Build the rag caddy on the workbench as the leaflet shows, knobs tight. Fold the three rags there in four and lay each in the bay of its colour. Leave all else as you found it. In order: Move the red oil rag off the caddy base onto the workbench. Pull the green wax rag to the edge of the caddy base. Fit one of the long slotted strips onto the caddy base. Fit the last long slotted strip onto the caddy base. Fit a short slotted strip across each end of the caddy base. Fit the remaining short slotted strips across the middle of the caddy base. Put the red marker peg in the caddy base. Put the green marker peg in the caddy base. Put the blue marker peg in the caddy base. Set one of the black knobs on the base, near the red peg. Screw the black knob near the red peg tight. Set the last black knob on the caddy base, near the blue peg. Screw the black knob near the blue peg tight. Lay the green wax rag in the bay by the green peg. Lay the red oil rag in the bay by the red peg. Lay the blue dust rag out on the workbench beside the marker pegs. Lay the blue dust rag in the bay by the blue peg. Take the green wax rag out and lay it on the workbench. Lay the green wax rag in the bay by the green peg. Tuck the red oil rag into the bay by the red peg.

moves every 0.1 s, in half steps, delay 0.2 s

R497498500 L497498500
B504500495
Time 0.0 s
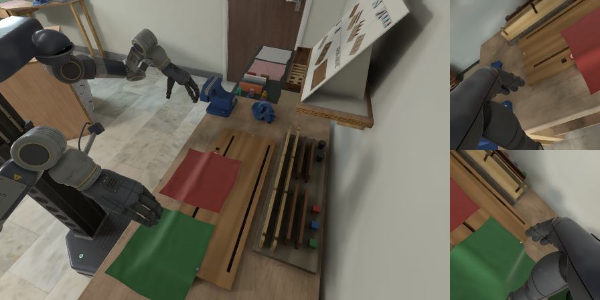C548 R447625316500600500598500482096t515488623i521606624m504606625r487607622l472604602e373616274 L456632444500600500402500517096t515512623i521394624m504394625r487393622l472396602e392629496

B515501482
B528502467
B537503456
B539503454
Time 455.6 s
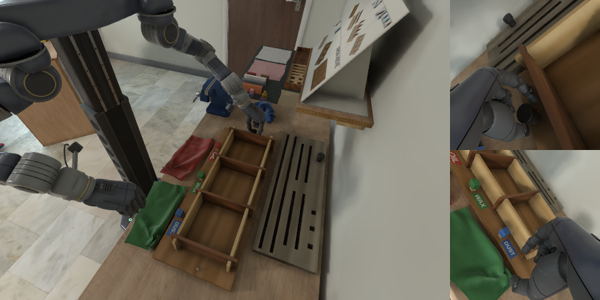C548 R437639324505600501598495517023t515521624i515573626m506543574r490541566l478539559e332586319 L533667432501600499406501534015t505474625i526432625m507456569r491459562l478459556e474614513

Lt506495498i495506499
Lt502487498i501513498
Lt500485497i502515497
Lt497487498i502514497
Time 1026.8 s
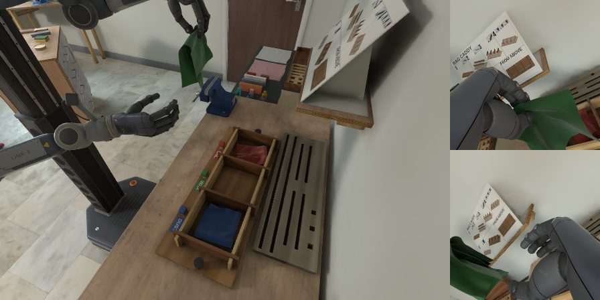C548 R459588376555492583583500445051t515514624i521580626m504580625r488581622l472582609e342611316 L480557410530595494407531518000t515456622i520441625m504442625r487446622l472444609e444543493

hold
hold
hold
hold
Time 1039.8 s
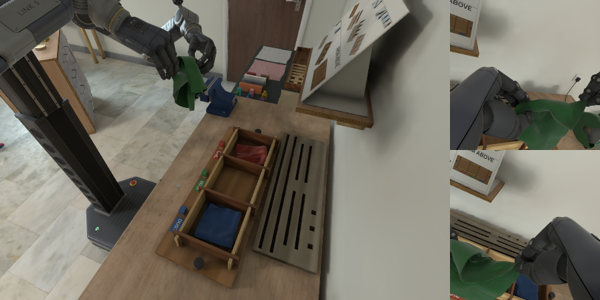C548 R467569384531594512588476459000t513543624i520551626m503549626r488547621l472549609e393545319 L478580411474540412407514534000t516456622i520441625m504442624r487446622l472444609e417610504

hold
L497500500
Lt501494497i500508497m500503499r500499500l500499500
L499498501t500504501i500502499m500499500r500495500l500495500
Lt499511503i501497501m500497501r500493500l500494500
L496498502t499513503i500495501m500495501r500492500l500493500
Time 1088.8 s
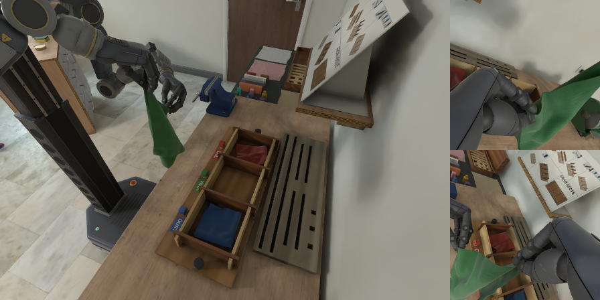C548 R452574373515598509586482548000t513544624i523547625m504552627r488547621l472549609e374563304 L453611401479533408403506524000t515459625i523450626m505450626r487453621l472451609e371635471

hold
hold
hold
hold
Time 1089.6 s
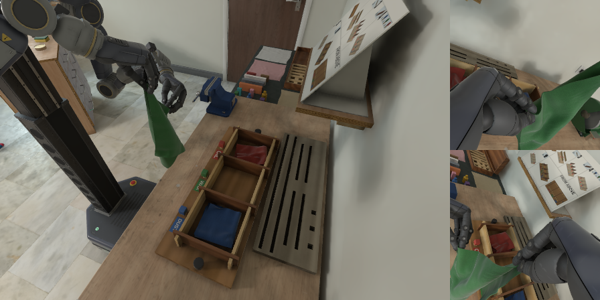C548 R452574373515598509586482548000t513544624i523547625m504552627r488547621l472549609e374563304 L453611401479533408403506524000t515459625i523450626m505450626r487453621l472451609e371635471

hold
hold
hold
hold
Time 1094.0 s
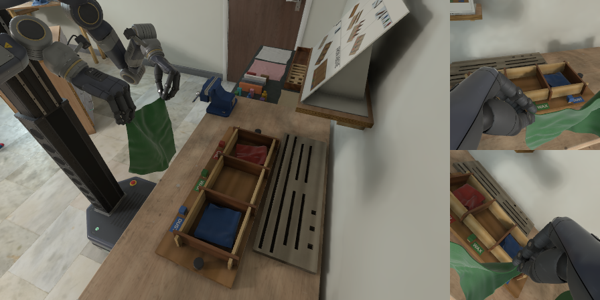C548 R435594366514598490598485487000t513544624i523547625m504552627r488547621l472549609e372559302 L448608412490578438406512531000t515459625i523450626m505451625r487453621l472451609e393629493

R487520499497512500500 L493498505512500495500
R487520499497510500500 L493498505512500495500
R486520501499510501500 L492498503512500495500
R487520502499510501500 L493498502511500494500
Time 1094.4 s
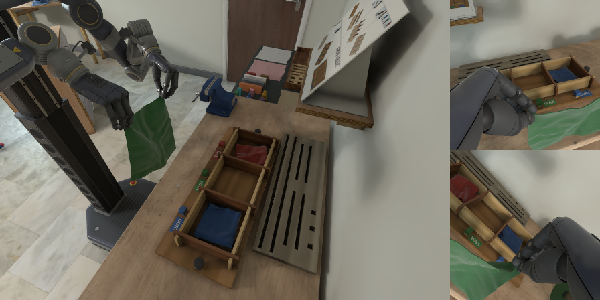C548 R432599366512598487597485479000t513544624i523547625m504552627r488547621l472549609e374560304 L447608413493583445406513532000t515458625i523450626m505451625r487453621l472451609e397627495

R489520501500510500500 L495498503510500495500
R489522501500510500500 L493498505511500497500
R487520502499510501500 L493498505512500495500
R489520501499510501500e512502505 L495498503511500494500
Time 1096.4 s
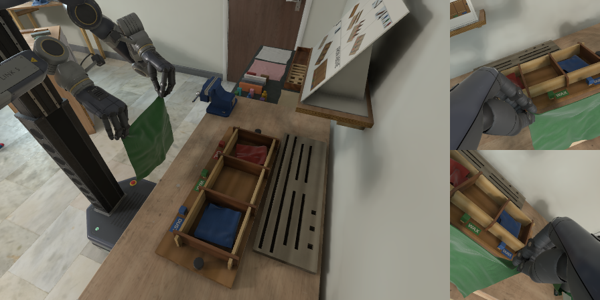C548 R428608366509599485593486466000t513544624i523547625m504552628r488547621l472549609e379563306 L446608415499591458407514534000t515458625i523450626m505451625r487453621l472451609e405623497

R487518502502500504500 L488518505502500507500
R486520504502500507500 L488520505502500507500
R488522505502500507500 L488522505503500505500e485508502
R488522505503500505500 L489522506503500505500
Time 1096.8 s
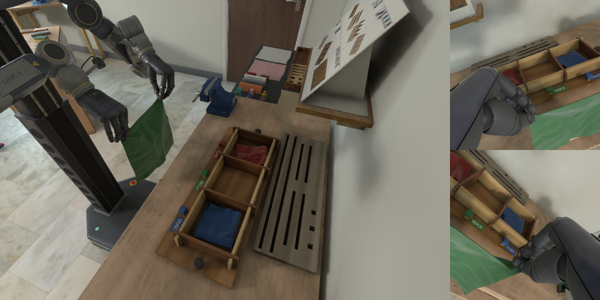C548 R426612366505599487594490466000t513544624i523547625m504552628r488547621l472549609e379566306 L444612416495591460406510534000t515458625i523450626m505451625r487453621l472451609e401625496

R489520503503500505500 L489522506502500507500
R490522502502500507500e497502497 L490522505502500507500
R493522502500500506500 L493522502503500505500
R496522502502500504500 L496522502503500505500
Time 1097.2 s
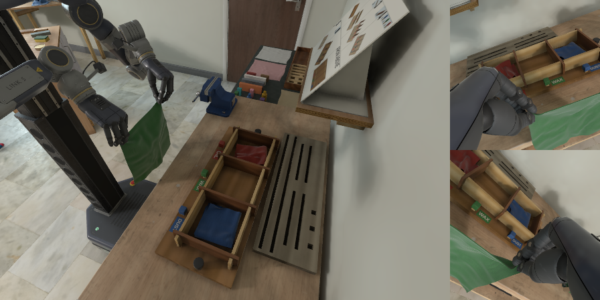C548 R424617367500599489594496466000t513544624i523547625m504552628r488547621l472549609e378568306 L442617417491592461406505534000t515458625i523450626m505451625r487453621l472451609e396627496

R497524500502500504500 L497524503
R497524500502500504500 L499524501502502504500
R499524501502500504500 L499524499502500504500
R503522500502500504500 L500524500502500504500
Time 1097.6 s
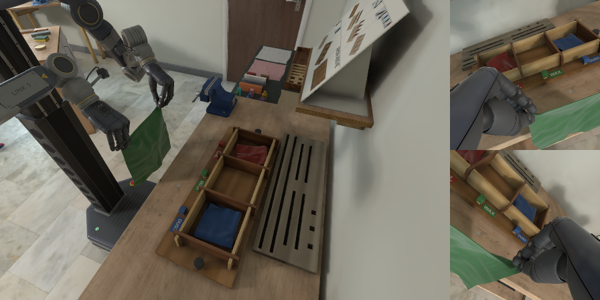C548 R423622367496599490594500466000t513544624i523547625m504552628r488547621l472549609e378570306 L441622417488592462406501534000t515458625i523450626m505451626r487453621l472451609e392629494

R505522497502500504500 L506522500502500504500
R510516495502500504500 L511516497502500504500
R517510493502500504500 L515510495502500504500
R521504495 L519506493
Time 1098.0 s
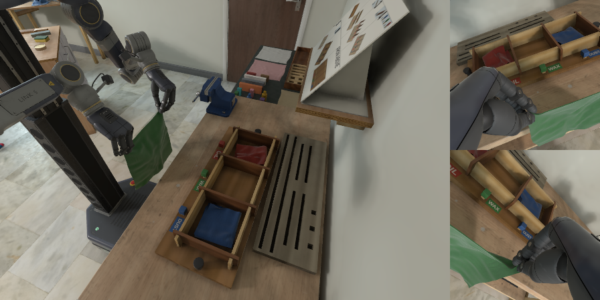C548 R424627367493599491594503466000t513544624i523547625m504552627r488547621l472549609e377573306 L442627417484592464406497534000t515458625i523450626m505451626r487453621l472451609e390629493

R521500492500500503500e503492500 L522500493501500501500
R521498492e503490500 L522498493
R522496493501500501500e503492500 L521498492500500503500
R522496493 L521496492500500503500
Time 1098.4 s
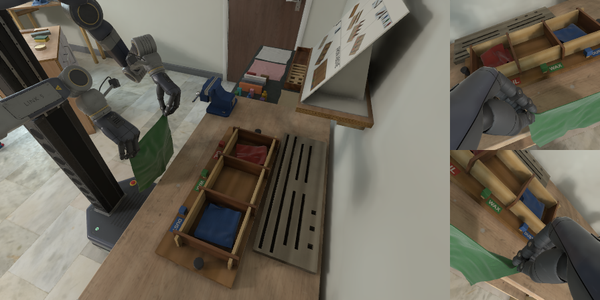C548 R429628365491599492594506466000t513544624i523547625m504552627r488547621l472549609e377572306 L447628415482592465406495534000t515458625i523450626m505450626r487453621l472451609e397627495

R521496492501500501500 L522496493
R521498492 L521496492
R521496492500500503500 L521496492500500500500
R519496493 L519496493500500503500
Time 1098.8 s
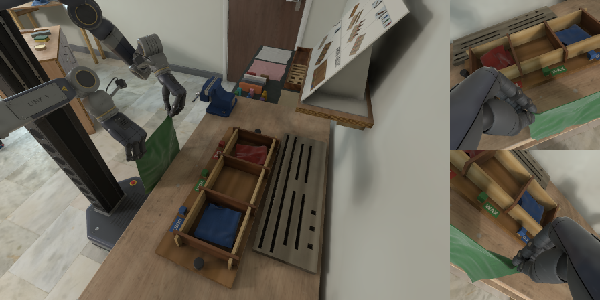C548 R434628363489599493594508466000t513544624i523547625m504552627r488547621l472549609e378571306 L452628413481592465406493534000t515458625i523450626m505450626r487453621l472451609e404624495

R519496493 L521496495
R521496492 L521496492
R521494492 L521494492
R521494492 L519496493
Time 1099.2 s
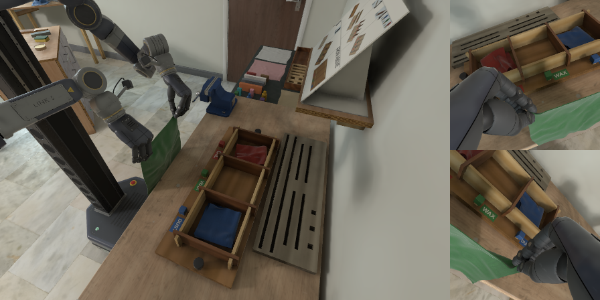C548 R439627362488599493594509466000t513544624i523547625m504552627r488547621l472549609e379571307 L457627411479592466406492534000t515458625i523450626m505450626r487453621l472451609e410622494

R521494492 L519494493
R519496493e507492504 L521496492
R519498493 L522498493
R521502492 L519500493e518488500
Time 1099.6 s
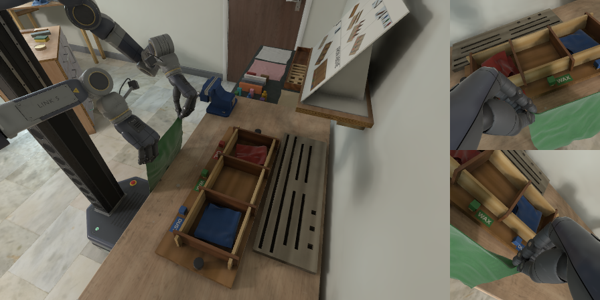C548 R444626360488599493594509466000t513544624i523547625m504552627r488547621l472549609e380570308 L462626409479592466406492534000t515458625i523450626m505450626r487453621l472451609e414619493

R519504493500500497500 L519504493500498497500
R519506493 L519508493
R518510495500500497500 L517510493500500497500
R517512493 L517510493498500496500
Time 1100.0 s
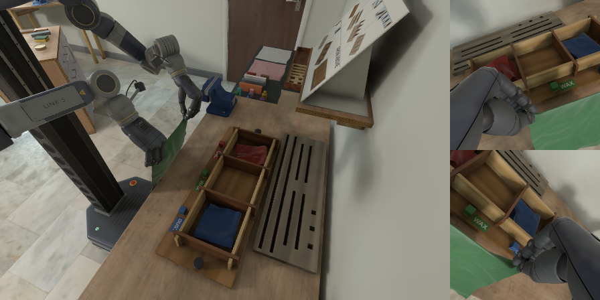C548 R449627358489599493594508466000t513544624i523547625m504552627r488547621l472549609e381570308 L467627408480592465406492534000t515458625i523450626m505450626r487453621l472451609e417618493

R515514492498500496500 L515512495
R517514493 L515514495498500496500
R515514495498500496500 L515514495
R515514495 L514514494498500496500
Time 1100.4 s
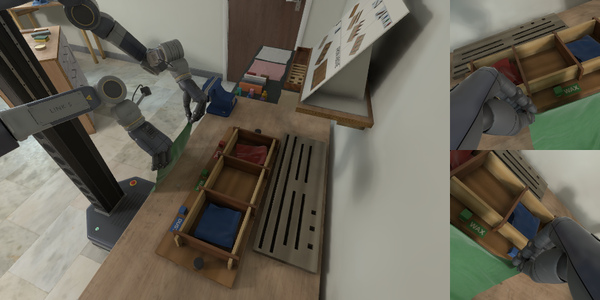C548 R454630356491599492594506466000t513544624i523547625m504552628r488547621l472549609e382572309 L472630406482592465406494534000t515458625i523450626m505450626r487453621l472451609e417618492

R512514495498500496500e506502505 L514514494
R512516495498500496500 L512516495498500496500
R512516495497500495500 L514516496497500495500
R512518495498502493500 L514518496498500493500
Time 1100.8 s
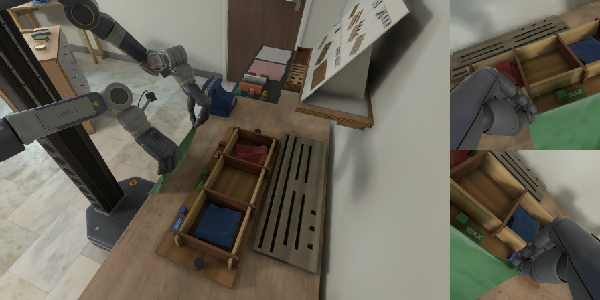C548 R458633355493599491594503466000t513544624i523547625m504552628r488547621l472549609e383573310 L475633404484592464406497534000t515458625i523450626m505450626r487453621l472451609e417618491

R511518497498500493500 L511518497498500493500
R510518495498500493500 L510518495497500495500
R510518495498500493500 L510518498498500493500
R510518495498500493500 L510520498498500493500
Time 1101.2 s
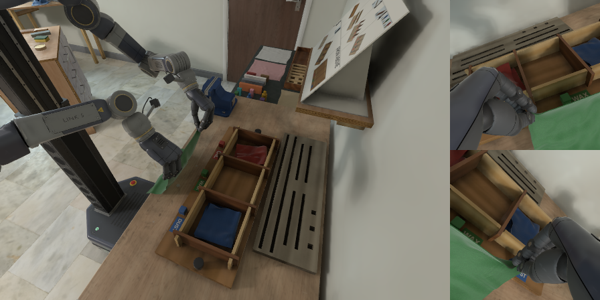C548 R461638354498599490594499466000t513544624i523547625m504552628r488547621l472549609e383576311 L479638403488592462406502534000t515458625i523450626m505451626r487453621l472451609e415620490

R510518498498500493500 L510520495498500493500
R508520497497500495500 L510518495497500492500e497504500
R510518495495500493500e506504505 L508518497497500492500
R508514497498500493500 L507514498
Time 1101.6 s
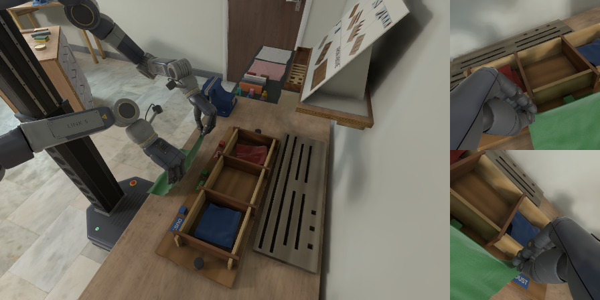C548 R464642353502599488594494466000t513544624i523547625m504552628r488547621l472549609e383579312 L482642402493592461406507534000t515458625i523450626m505451626r487453621l472451609e413622490

R504508498 L504508498
R500504500 L501504499499498499500
R500500500499500499500
hold
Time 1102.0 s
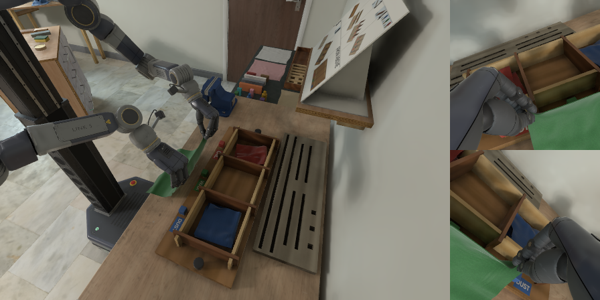C548 R466645352506599487594490466000t513544624i523547625m504552628r488547621l472549609e383580312 L484645402495591460407510534000t515458625i523450626m505451625r487453621l472451609e412622490

hold
hold
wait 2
R500496500 L503496500
R504492498 L506492500500502497500
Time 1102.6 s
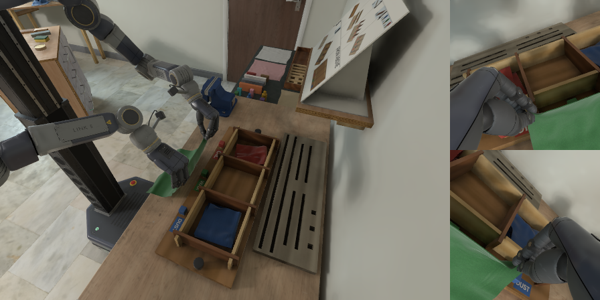C548 R466645352506599486594490466000t513544624i523547625m504552628r488547621l472549609e383580312 L484645401496591459406511533000t515458625i523450626m505451625r487453621l472451609e412622490

R507490498 L507490498
R508490500500502497500 L507490498
R508490500 L507492498
R507492498499500499500 L507492501499498499500
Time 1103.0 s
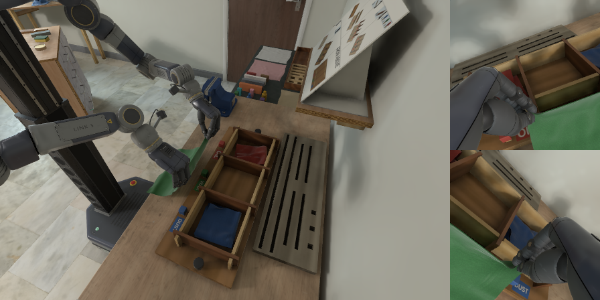C548 R468644352507599486593489466000t513544624i523547625m504552628r488547621l472549609e384579313 L486644401497591459407512534000t515458625i523450626m505451625r487453621l472451609e414621489

R504494498 L503494500
hold
hold
hold
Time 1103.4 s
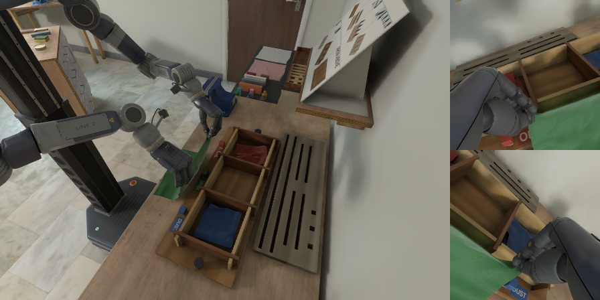C548 R469643351507599486593488466000t513544624i523547625m504552628r488547621l472549609e385579313 L487643401497591459407512533000t515458625i523450626m505451625r487453621l472451609e414621489

hold
hold
R493504502500500497500 L495504503500502497500
R489508503500500494500 L490508505500502494500
R488514505498500493500 L488514505498500493500
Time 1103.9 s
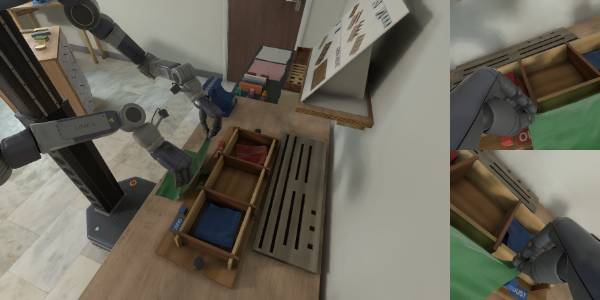C548 R469643351508599486593488466000t513544624i523547625m504552628r488547621l472549609e384579313 L487643401498591459407513534000t515458625i523450626m505451625r487453621l472451609e414621489

R486518504497500492500 L485516505497500492500
R485520505495500490500 L483518507497502489500
R483518507495500490500 L482518508497502489500
R483518507497500489500e492516500 L482520508497500489500
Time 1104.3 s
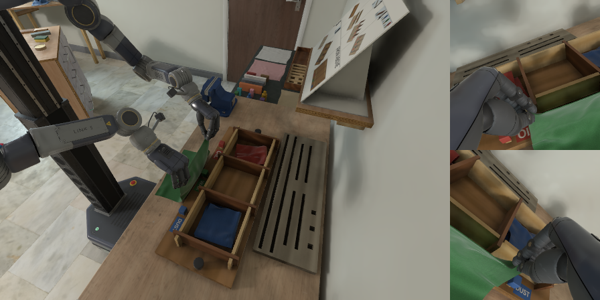C548 R467647352514598484592481466000t513544624i523547625m504552628r488547621l472549609e382583313 L484647402503590457408520534000t515458625i523450626m505451625r487453621l472451609e406625490

R482518505497500489500 L482518508497500489500
R482516505495500488500 L479516508497502489500
R481516507495500488500 L479516508495502488500
R479516508495502485500 L478518510494500486500e446516492
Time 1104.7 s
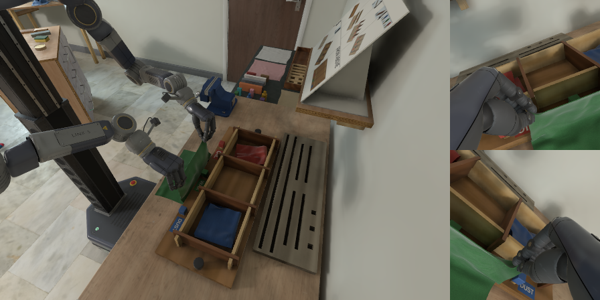C548 R463651353522596480590472467000t513544624i523547625m504552628r488547621l472549609e379588313 L481651403510588454410528534000t515458625i523450626m505451625r487453621l472451609e395630489

R479516508495502485500 L476516508495500485500e443514489
R479516508495500485500 L478516510495502485500e443510486
R479514505495500485500 L479514508495502485500e448508486
R479516508494500486500 L481512507495500485500e462502504
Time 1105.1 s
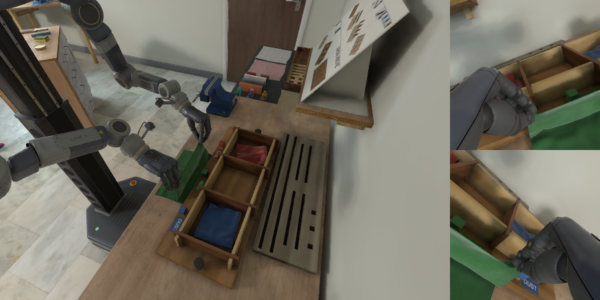C548 R460654355533592477586461468000t513544624i523547625m504552628r488547621l472549609e376593314 L477654405520585451415540533000t515458625i523450626m505451625r487453621l472451609e382633486

R479516508494500486500 L479512508494500486500e476496521
R481516507495500485500 L479516511495500488500
R481516507496500486500 L478518510495502488500
R481514507495500488500 L476516508495502488500
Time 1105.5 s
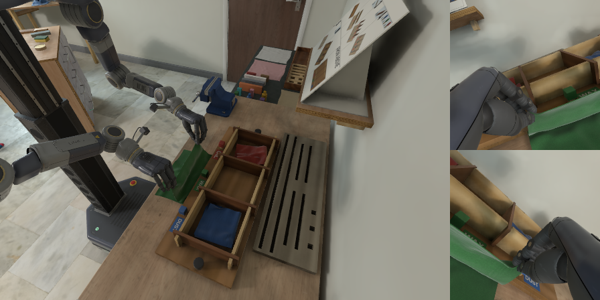C548 R456657356543586473582451470000t513544624i523547625m504552628r488547621l472549609e374598315 L473657406529580447419550531000t515458625i523450626m505451625r487453621l472451609e375633489

R479514508495500488500 L476516508497500489500
R479516508495500488500 L478516510497500489500
R481516507495500488500 L478516507495502488500
R482516508497500489500 L478516507495502488500
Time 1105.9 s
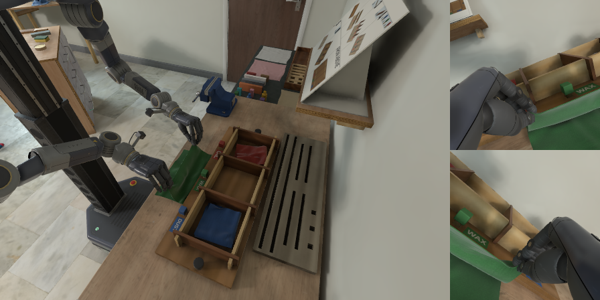C548 R452661358551581470576442472000t512544624i523547624m504552628r488547621l472549609e372603317 L469661408536575445425558530000t515458625i523450626m505451625r487453621l472451609e374630496

R482516508497500489500 L479516508495502490500
R481518507495500490500 L482516508495500490500e508490521
R481518507495500490500 L481518507497500489500
R483518507497500492500 L481518507497502492500
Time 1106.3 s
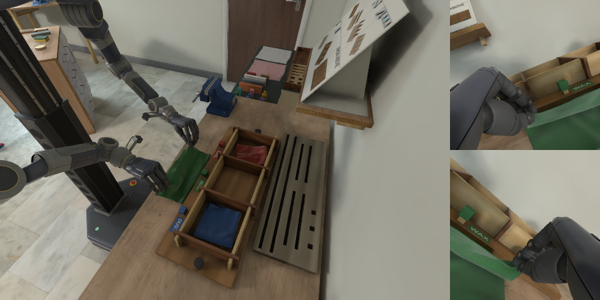C548 R449664359557576468572435474000t512544624i523547624m504552628r488547621l472549609e370607320 L465664410542570442430566528000t515458625i523450626m505451625r487453621l472451609e374628502

R483518507497500492500 L481518507497502492500
R483518504497502492500e501512514 L483518507497500492500e513494512
R482518505498500493500 L483518507498500493500e515494510
R485518505498500493500 L482518505498500493500e515494508
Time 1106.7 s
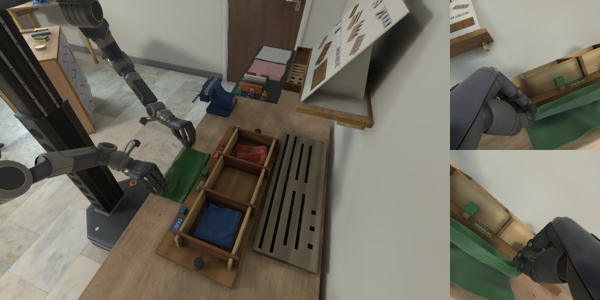C548 R445668360562571466567430476000t512544624i523547624m504552628r488547621l472549609e370610323 L462668411546565440435571527000t514458625i523450626m505451625r487453621l472451609e376626505

R483518507498500493500 L483518507497500495500e513496506
R488514505 L486514504498502496500e514496505
R492510503500500497500 L490508502498502496500e513498503
R494504500 L495504503500500497500e507498501
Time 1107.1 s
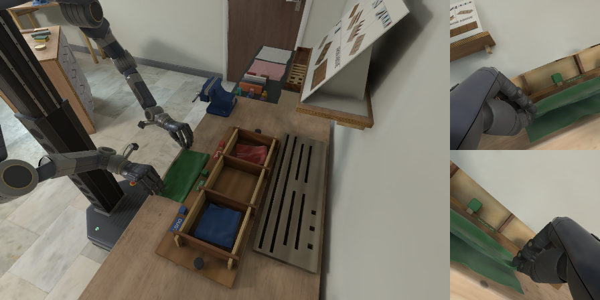C548 R443672361565568465564427477000t512544624i523547624m504552628r488547621l472549609e369612325 L459672412548563439438574526000t514458625i523450626m505451625r487453621l472451609e378625506

R496500502499500499500 Le501500501
R497498500
hold
hold
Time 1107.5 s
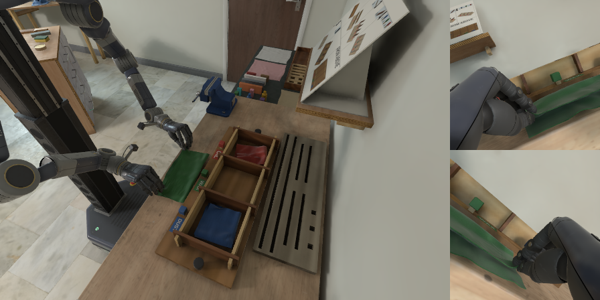C548 R442673362566567465563426477000t512544624i523547624m504552628r488547621l472549609e369614326 L458673412549562438439575526000t514458625i523450626m505451625r487453621l472451609e380625507

hold
L499498499
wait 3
R494500500 L493498502
R490500502 L489500503500502500500e512492511
R489500503 L488500505500504500500e519488514
R489500503 L488500505500504500500e518490513
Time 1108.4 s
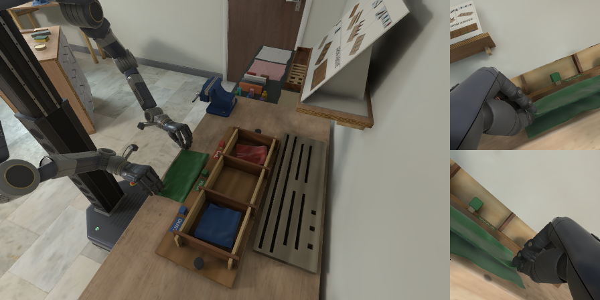C548 R442673362566567465563426477000t512544624i523547624m504552628r488547621l472549609e369614326 L458673412549562438439575526000t514458625i523450626m505451625r487453621l472451609e381624508

R489500503 L489500506500504500500e515490513
R489500503 L489498503e515490510
R489500503 L489498503500504500500e515490510
R489500503 L488500505e515492510
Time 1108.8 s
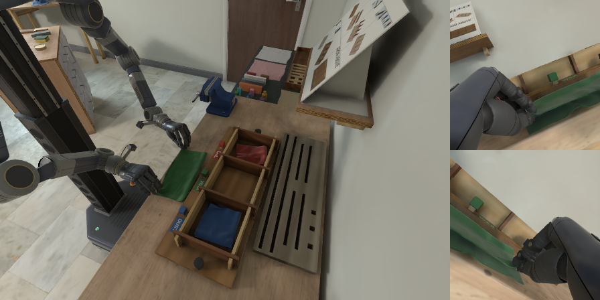C548 R440673362566567465563426477000t512544624i523547624m504552628r488547621l472549609e368614326 L455673413547562437440575528000t514458625i523450626m505451625r487453621l472451609e384621511

L492500503
R497498500
hold
hold
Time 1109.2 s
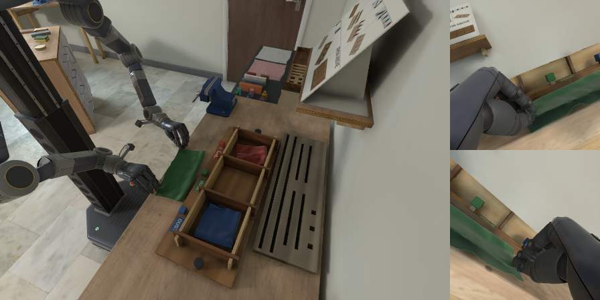C548 R438673363566567465563426477000t512544624i523547624m504552628r488547621l472549609e368614326 L454673414546562436440574529000t514458625i523450626m505451625r487453621l472451609e386620513

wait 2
R497498500 L496498502
L494498500t503479491
Rt504514495i497495498m500494496r499503501l500502500 Lt502485494i498507497m500503498r500497501l500497501
R497498500t503505498i498501500m500497497r500504500l500504500 L497498500t501494498i498501499m499499499r500495500l499495500
R497496500t503490500i500514502m500509499r500510500l500512500 L497496500t501507500i499488501m499490500r500487501l500488500
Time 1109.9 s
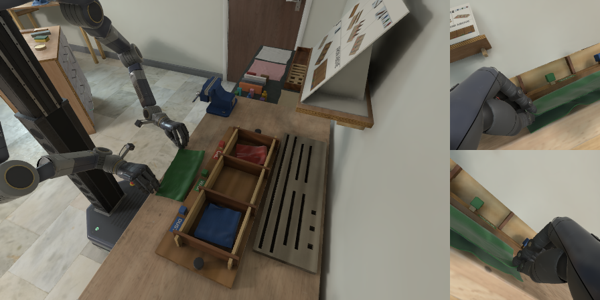C548 R438673363566567465563426477000t512544624i523547624m504552628r488547621l472549609e368614326 L453673414546562436440574529000t514458625i523450626m505451625r487453621l472451609e385620513

R497494500t504496500i499506501m501500498r500504500l500504500 L497494500t501503500i499496500m500495500r500494500l500495500
R497494500t505488500i499514499m501507498r500508500l500508500 L499494501t500512500i499489499m500489500r500490500l501491500
Rt501496500i499504499m500501499r500504500l501503500 L499494501t500504500i499498499m500497500r500497500l501496500
R497496500t500490500i500510500m500510500r500509500l500508500 L497494500501504501500t500509500i500492500m500492500r500491500l501492500
